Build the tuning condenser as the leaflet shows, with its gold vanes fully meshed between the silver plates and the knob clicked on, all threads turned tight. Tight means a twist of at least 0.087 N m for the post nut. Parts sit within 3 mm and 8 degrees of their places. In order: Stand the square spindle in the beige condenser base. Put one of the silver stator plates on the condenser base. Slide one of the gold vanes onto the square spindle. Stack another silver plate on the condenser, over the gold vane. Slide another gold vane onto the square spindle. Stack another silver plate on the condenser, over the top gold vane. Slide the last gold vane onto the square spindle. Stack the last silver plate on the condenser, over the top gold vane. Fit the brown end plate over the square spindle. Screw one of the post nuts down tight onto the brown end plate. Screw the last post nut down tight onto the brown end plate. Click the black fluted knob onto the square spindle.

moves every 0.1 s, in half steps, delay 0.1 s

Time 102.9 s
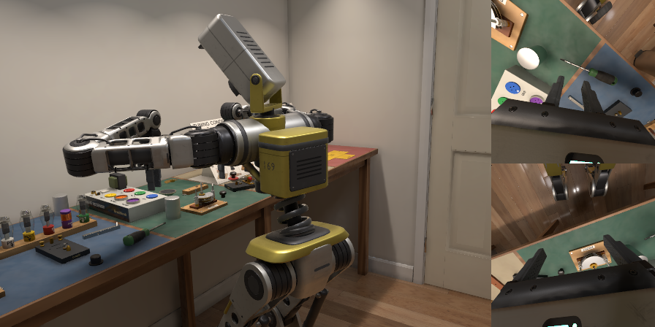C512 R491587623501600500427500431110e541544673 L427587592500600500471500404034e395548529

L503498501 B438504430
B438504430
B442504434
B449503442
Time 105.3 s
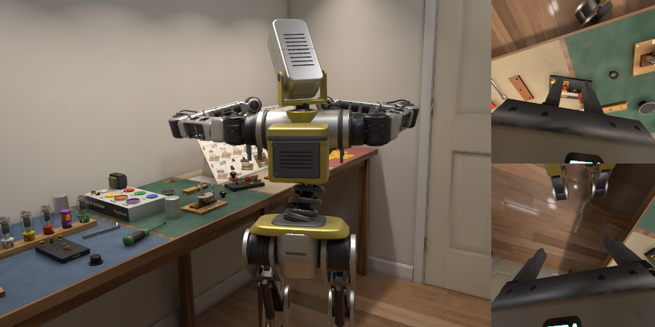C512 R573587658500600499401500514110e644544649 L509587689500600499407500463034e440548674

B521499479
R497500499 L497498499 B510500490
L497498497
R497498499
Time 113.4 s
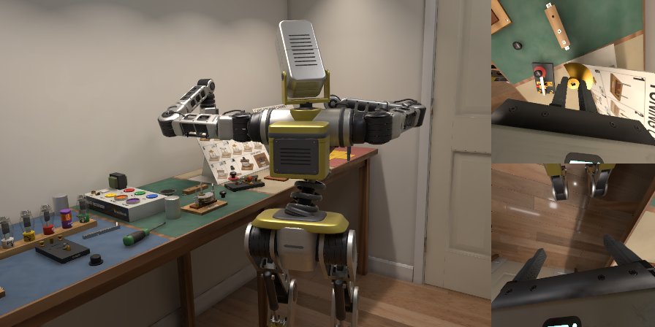C512 R580587665500600499402500520110e650544652 L460569723500600500473500596021e429545665

L501500502 B499500507
B500500514
B501500522
L497500499 B500500530
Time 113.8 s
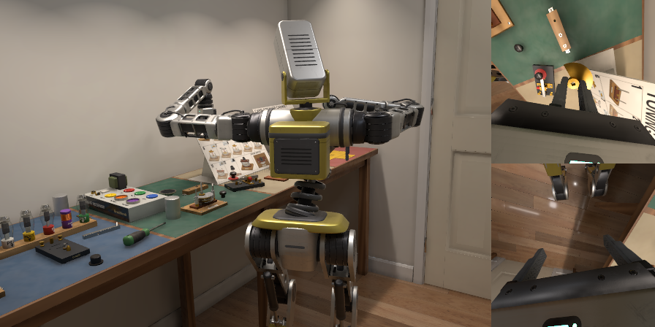C512 R579587666500600499402500518110e649544654 L456569720500600500470500595021e428545662

B500500537
B500500544
R498500501 L500500500 B500500551
B500500557
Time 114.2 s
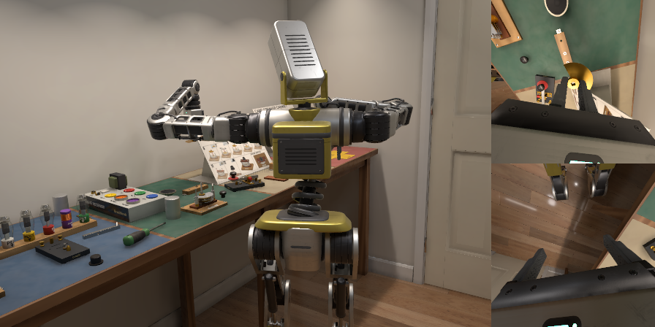C512 R571587670500600499400500506110e643544665 L443569709500600500459500591021e422545649

L499500498 B500500562
B500500566
B500500571
B500500575
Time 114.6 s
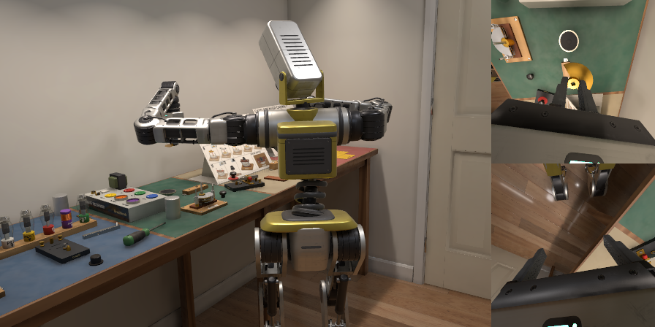C512 R557587673500600499401500487110e630544682 L424569688500600500443500582021e416545626

L499500498 B500500579
B500500581
B500500583
B500500584
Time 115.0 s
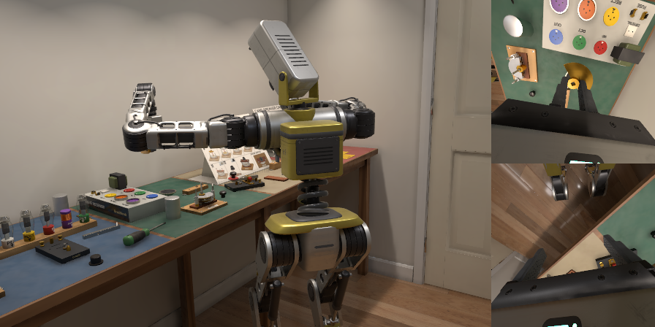C512 R540587674500600499407500464110e609544700 L408569656500600501425500566021e414545595

B500500585
B500500585
B500500583
B500500581
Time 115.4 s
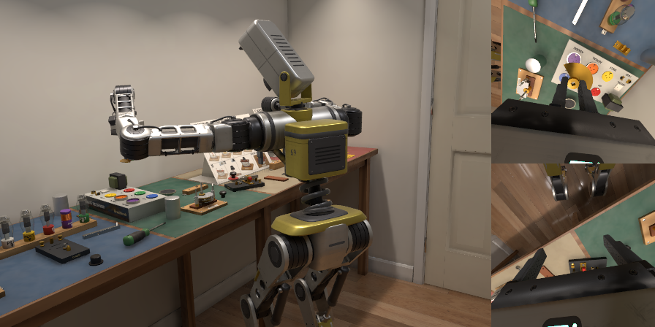C512 R522587671500600500419500441110e582544713 L398569620500600501411500545021e420545562

R500500500 B500500579
B500500576
B500500573
B500500568
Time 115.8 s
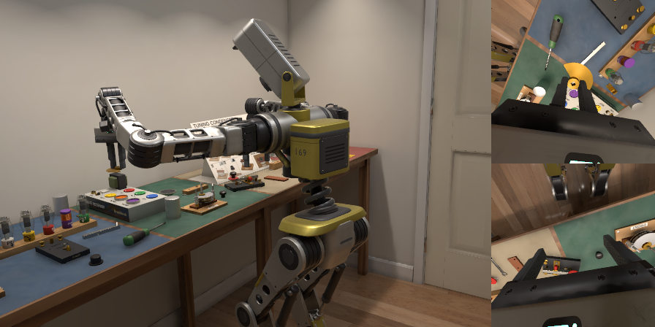C512 R507587664501600500435500424110e555544718 L398569585500600501403500523021e433545534

B500500563
B500500557
B500500552
L499500503 B500500545
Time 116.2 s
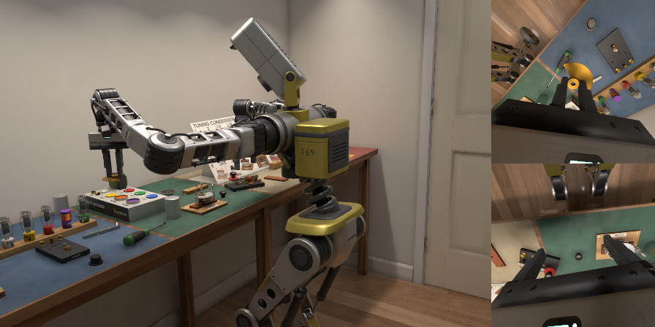C512 R496587655501600500450500413110e533544718 L404569559500600501400500505021e448545514

B500500539
B500500531
R501500502 B500500524
B500500516
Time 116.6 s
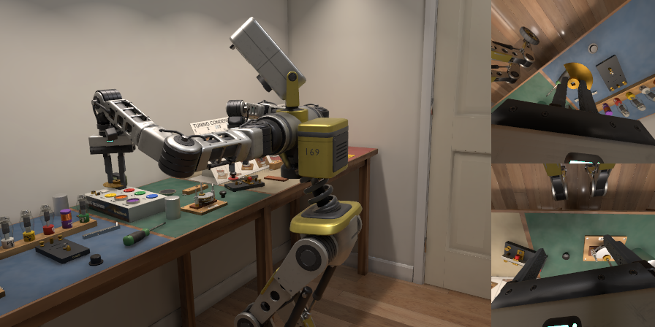C512 R491587650501600500460500408110e519544716 L410569544500600500400500494021e459545503

L499498503 B500500509
hold
hold
hold
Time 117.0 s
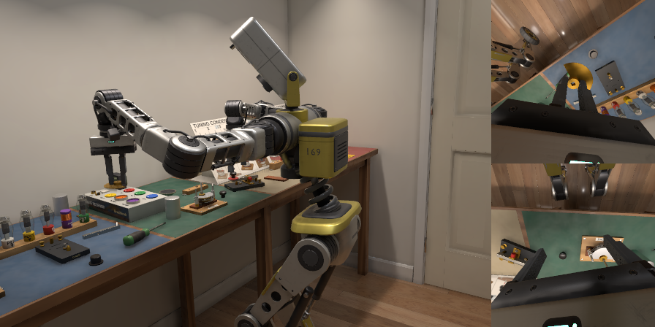C512 R490587649501600500462500408110e516544715 L411569541500600500400500491021e462545501

hold
R505500511500508500500 L506502513500494500500
R511500528501518502500 L513506529500486500500
R522500552501534502500 L525510555498474501500
R531502572500550500500 L535512576499464498500
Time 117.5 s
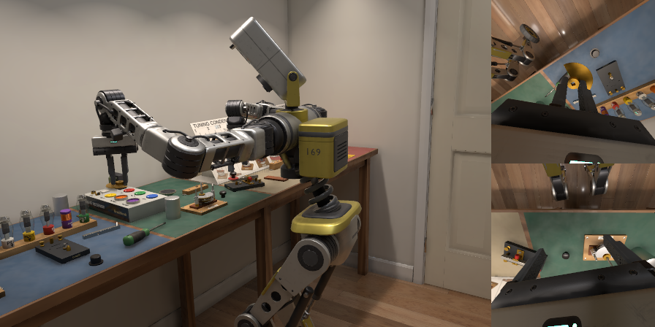C512 R491587652500600500456500410110e518544717 L412569544500600500401500486021e462545501

R537502586500560500500 L541514593499456498500
R541502593500564500500 L543518599500452500500
R542502595500564500500 L545518603500450500500
R541502593500564500500 L545518603502450499500
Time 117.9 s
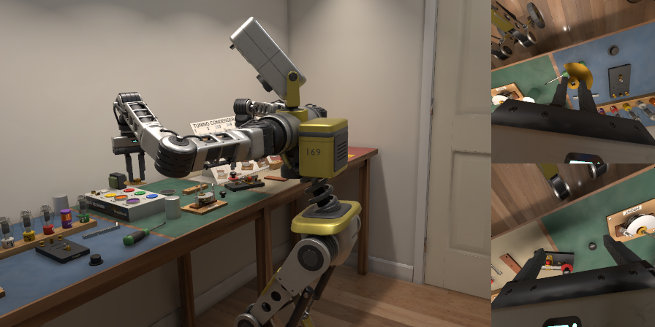C512 R498587669500600500423500436110e539545728 L420573562500600499410499457021e456545506

R539502594500564500500 L545518603502450499500e453500557
R539500594502564499500 L546518600500450500500e450500565
R542500595502566499500 L545516603500450500500e450500574
R542502595500566500500 L545518603500450500500e452502582
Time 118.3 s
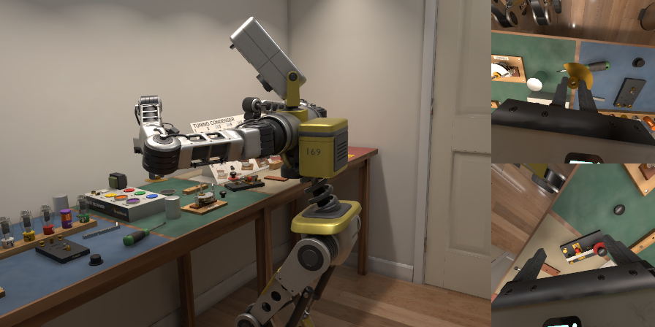C512 R507587689500600500402500479110e564546731 L430576584500600500431500428021e445546518

R543502593500564500500 L545518603500448500500e459488587
R544502592500564500500 L545518603501448502500e465478587
R544502592502564499500 L544518601501450502500
R546502591502564499500 L544518601502450499500
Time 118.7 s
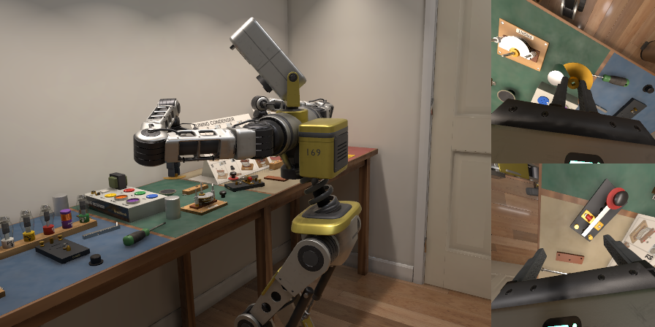C512 R516588709500600500404500528110e585546728 L440581606500600499462499408021e436543537

R546502591500564500500 L544518601502450499500
R548502590500564500500 L544518601501450502500
R550502589500564500500 L541516593501454502500
R550500589502566499500 L536518583502460499500
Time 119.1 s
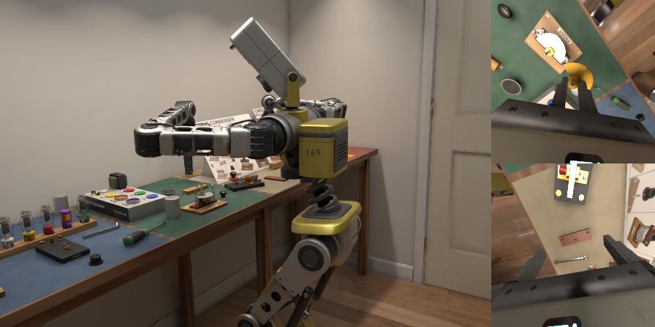C512 R526588729500600500428500569110e597546723 L449584628500600499498499400021e432543560

R552500588502566499500 L527526558502470499500
R553502586502564499500 L517536536500482500500
R553502586500564500500 L508534516500492500500
R553502586500564500500 L503526505
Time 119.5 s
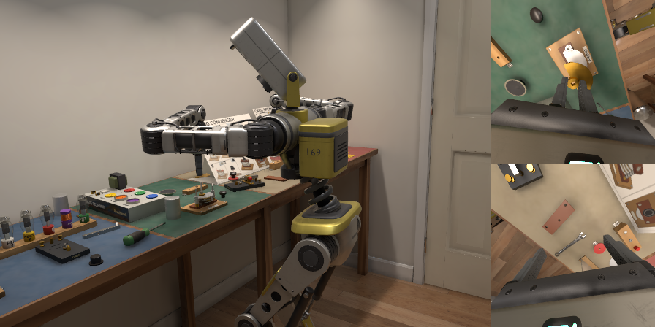C512 R537589748500600500469500595110e602545720 L455590642500600499520499402021e433545574

R555500587502564499500 L500514500
R557500586502564499500
R556502584502564499500
R555504585502564499500
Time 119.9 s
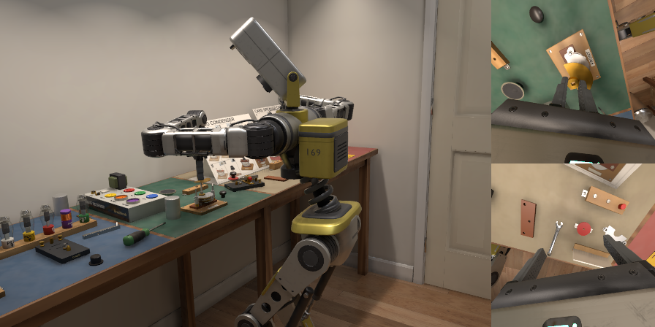C512 R549589767500600499517501599110e602545720 L456594642500600500521500402021e433547575

R553504586502564499500
R554510583502564499500
R549536577502558499500 L500500500
R542564567502548499500
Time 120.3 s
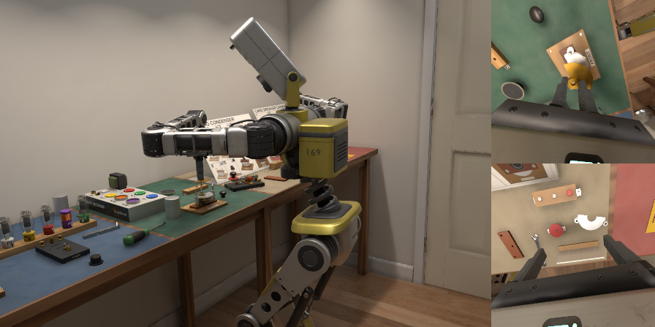C512 R561590785500600500561500579110e596546723 L456594642500600500521500402021e433547575

R527588545502532499500e466512518
R513598523502516499500e478512510
R502580508e489510505
R499552503
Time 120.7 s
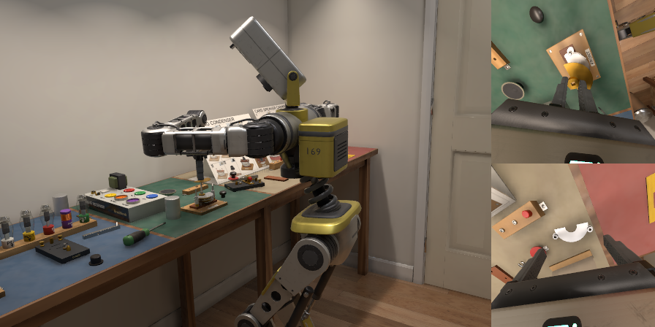C512 R568607795500600500580500560110e588549727 L456594642500600500521500402021e433546575

R498522501501500502500
hold
R498500501500500500500
R500500500
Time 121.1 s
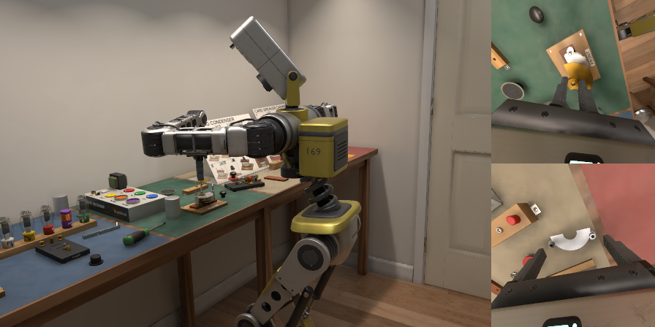C512 R568614796500600500580500560110e588550727 L456594642500600500521500402021e433546575

hold
hold
L500508500503498501500
L500514500
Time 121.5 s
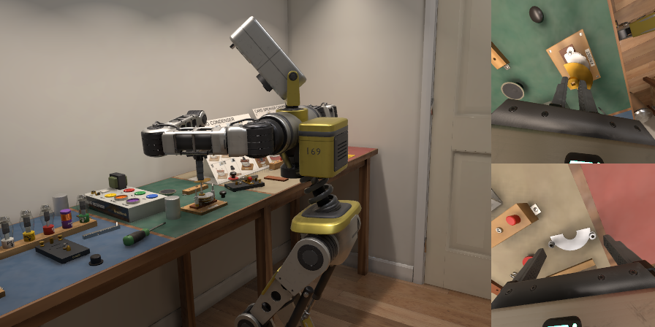C512 R568614796500600500580500560110e587550727 L456594642500600500521500402021e433546575

L500516500
L500512500
L500508500
hold
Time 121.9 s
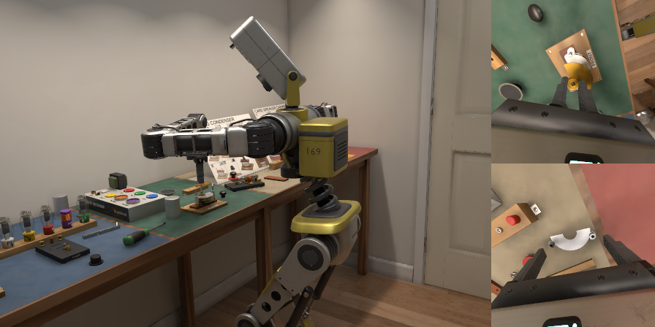C512 R568614796500600500580500560110e587550727 L456597642500600501522501402021e433548574

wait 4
L498498501
hold
hold
hold
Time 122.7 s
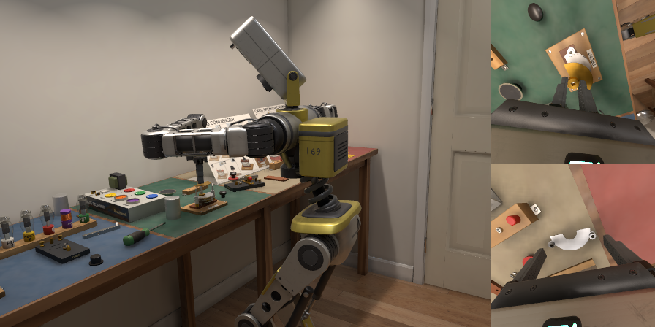C512 R568614796500600500580500560110e587550727 L455597642500600501522501402021e433548574

L500514500
L500528500
L500534500
L500532500
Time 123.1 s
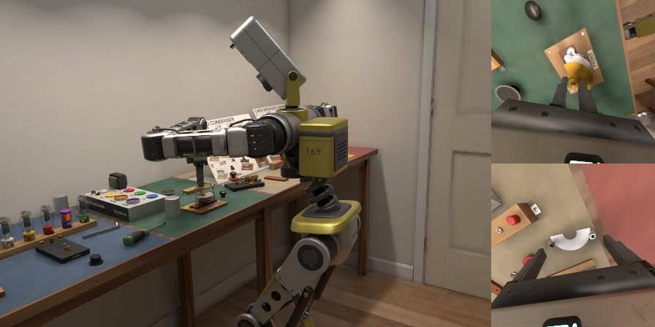C512 R568614796500600500580500560110e587550727 L455601642500600501522501402021e433550574

L500524500
L500518500
hold
hold
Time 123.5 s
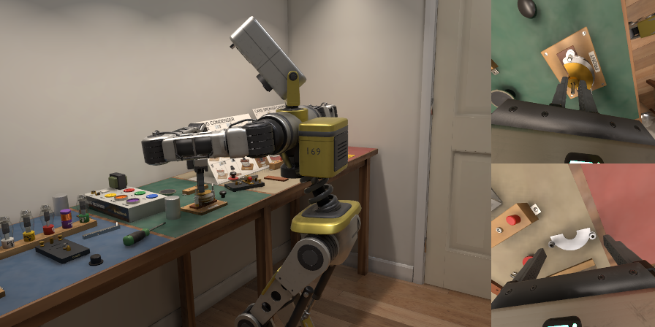C512 R568614796500600500580500560110e587550727 L455606642500600501522501402021e433553574

hold
L500502500
L500504500
L500506500
L500506500
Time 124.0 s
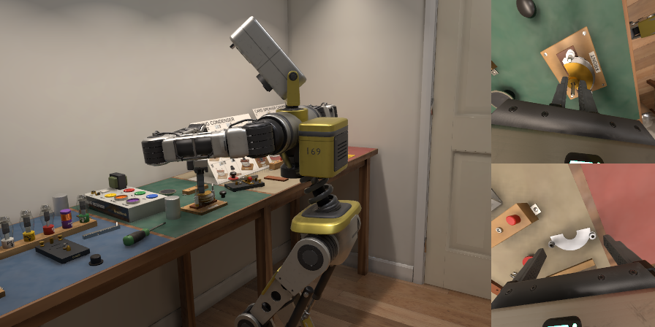C512 R568614796500600500580500560110e587550727 L455606643500600501522501402021e433553574

hold
L498502501
L498502501
hold
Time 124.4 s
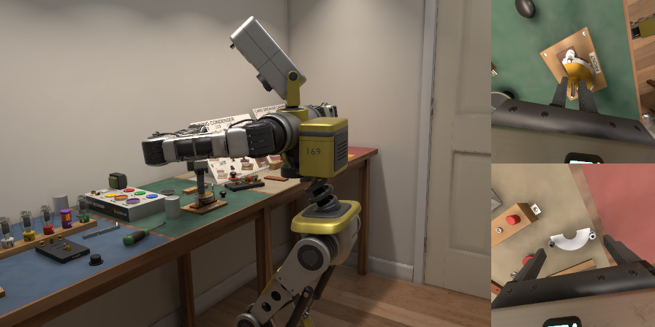C512 R568614796500600500580500560110e587550727 L456607643500600501522501402021e433553574

L498502501500500500513
hold
hold
hold
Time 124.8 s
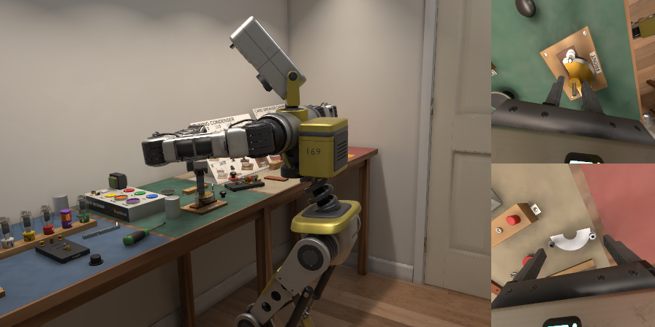C512 R568614796500600500580500560110e587550727 L455607643500600501522501402034e433554574

R498502501 L502496499
R496510500 L500482500e498482501
R494520501 L500462500
R496526500 L499436498
R498524501 L496422491
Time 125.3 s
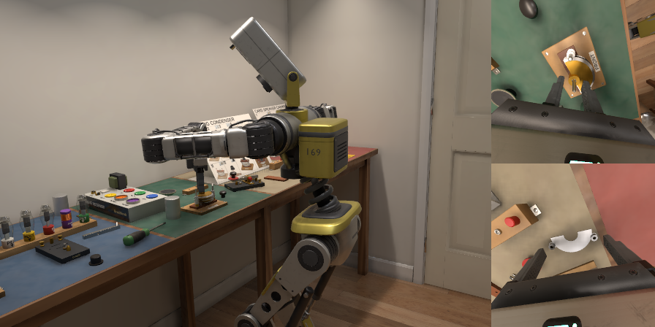C512 R567616796500600500580500560110e587551727 L455603643500600501522501402034e433551574

R500518500 L482436466
R500510500 L465462439500500500512
L448484412
R500500500500500500482 L440496393
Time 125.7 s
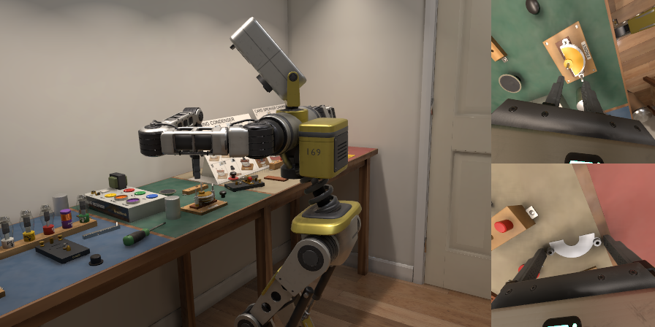C512 R567620796500600500580500560110e586552727 L452590636500600501522501402045e432545567

L436500384498498501500e513500371
L434502381
L434500381
L434502381
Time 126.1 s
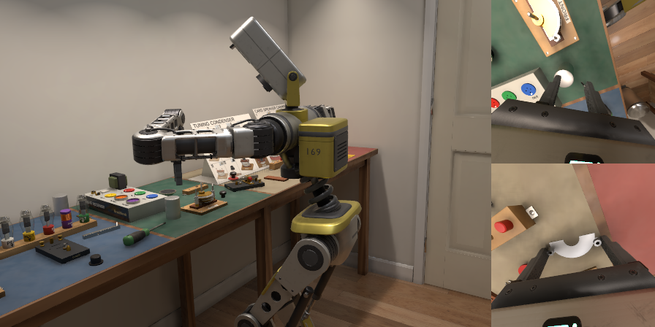C512 R567620796500600500580500560100e585552728 L438589612499600501523501403046e435545540

L434500381499498498500
R500496500500500500490 L432500381
R500480500 L432500381
R498464501 L434500381
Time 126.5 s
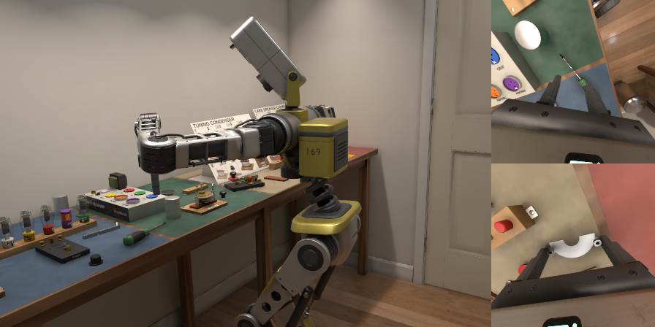C512 R567620796500600500580500560100e585552727 L424590586500600501524501403046e445547518

R500454500 L434500381
R500456500 L432502381
R500474500 L432502381498498501500
R500492500 L435504382
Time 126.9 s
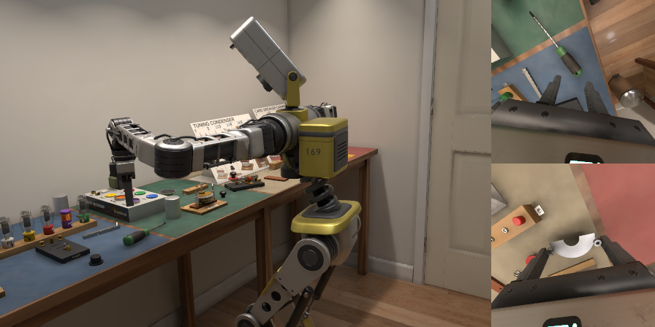C512 R567611796500600500580500560100e587550727 L410590560500600501524501403046e456547506

L438524390
R500500500 L442548399
L458580429
L474600459
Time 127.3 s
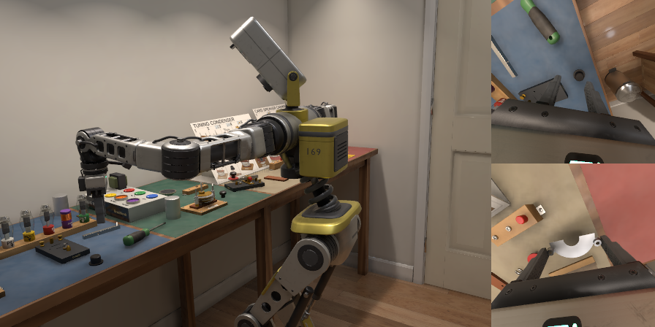C512 R567610796500600500580500560100e587550727 L396595536501600501525500403046e460547503

L489586485501500502500
L497556497
L501526502
hold
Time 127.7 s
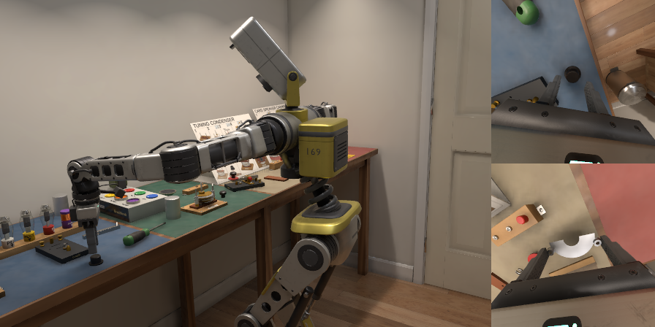C512 R567610796500600500580500560100e587549727 L393612530500600501525501403046e459549503

hold
hold
hold
R500482500
R499462498
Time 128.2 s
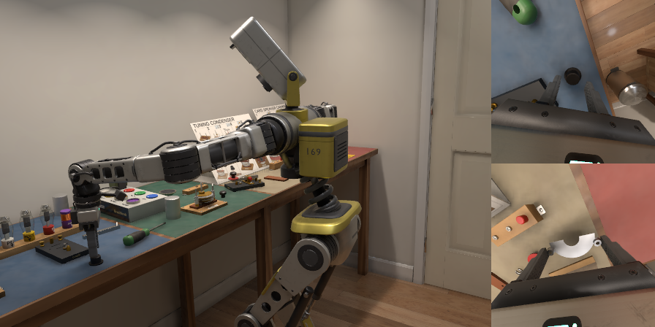C512 R567610796500600500580500560100e587550727 L393613531500600501525501403046e459549503

R491430486
R479410472499498498500
R461416443499496498500 L500502500
R442442417499496498500
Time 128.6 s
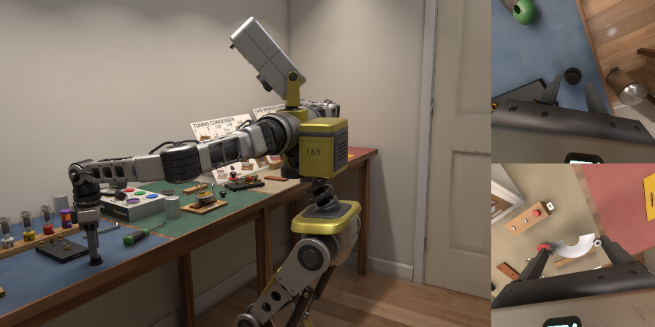C512 R564597793500600500580500560100e590547726 L393613531500600501525501403046e459549503

R431470398500496500500
R426492391498494501500
R422502388496494500500
R422502388496496500500
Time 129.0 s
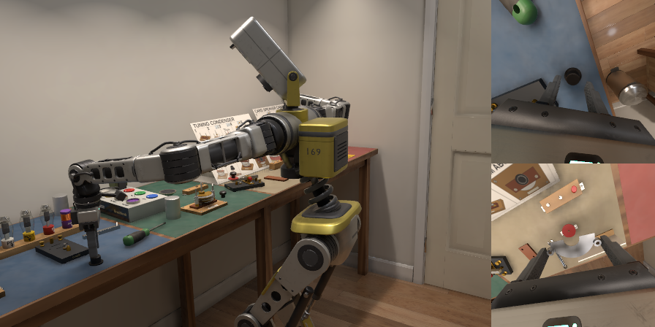C512 R551588773501600501577499563100e600545721 L393613531500600501525501403046e459549503

R422502388497496499500
R423504390498494501500
R422504388496494502500
R422502388496494500500
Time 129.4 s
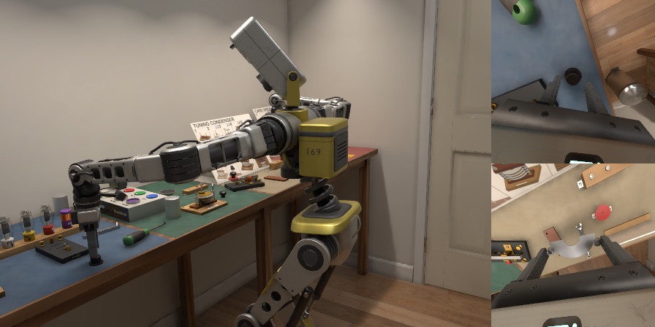C512 R535589750502600500575498566100e599545721 L393613531500600501525501403046e459549503

R422502388497494499500
R422502388e432508529
R423502390498496501500e419506531
R424502392498494501500e407506527 L500500500
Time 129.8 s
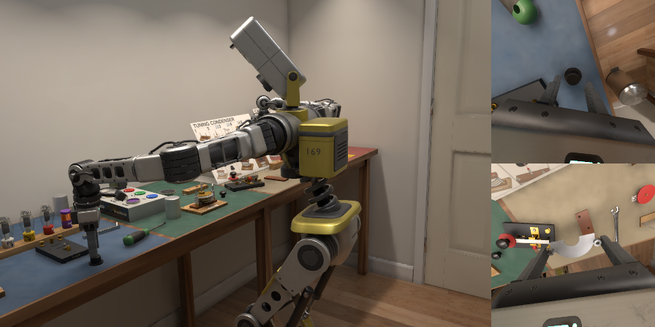C512 R518589726502600499573499569100e588547727 L393613531500600501525501403046e459549503

R424502392497494499500e394508523
R423500390497496499500e381504515
R423500390498496501500
R424500392498494501500
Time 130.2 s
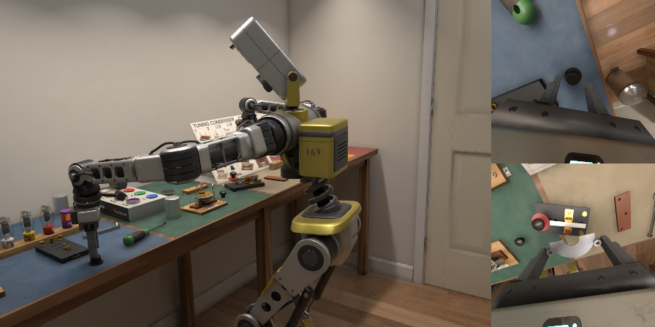C512 R502589702503600499570499572100e565548731 L393613531500600501525501403046e459549503

R424500392498494501500
R424500392498496501500
R426500391498496501500
R426500391497494499500e381492442
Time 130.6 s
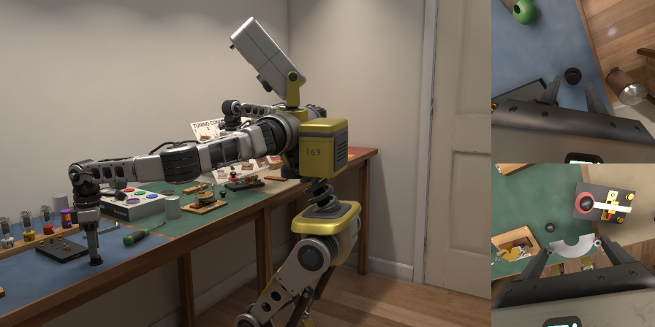C512 R486589679503600498567499574100e537549727 L393613531500600501525501403046e459549503

R425500389500494500500e389470432 Le502498499
R424500392500494500500e399472425
R430500400e413484421
R438504412498496501500
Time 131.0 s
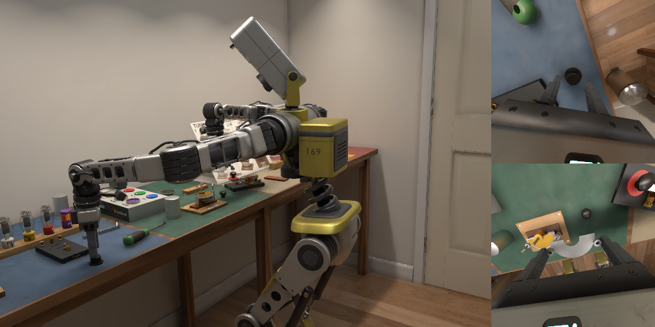C512 R470589655504600498564499577100e512545712 L393613531500600501525501403046e459549503

R455518435
R470534459498496501500
R485536481498498501500
R495528494
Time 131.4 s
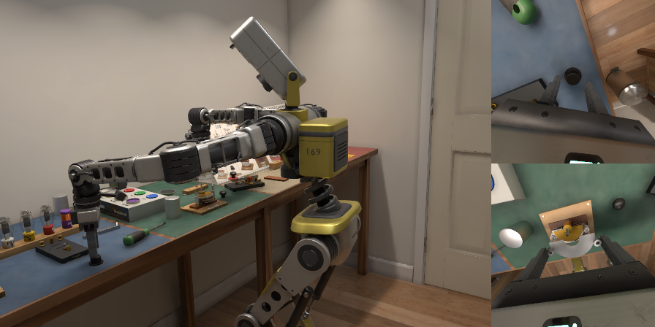C512 R460593641504600498562499578100e501545699 L393613531500600501525501403046e459549503

R500516500
hold
hold
hold
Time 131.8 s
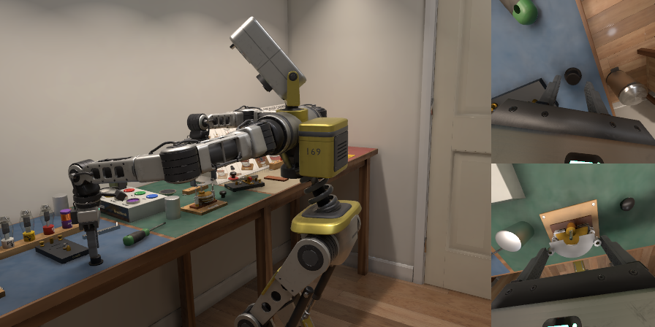C512 R459597640504600497562500579100e500547699 L393613531500600501525501403046e459549503

R500506500
R500512500
R500514500501500502500
R500512500
hold
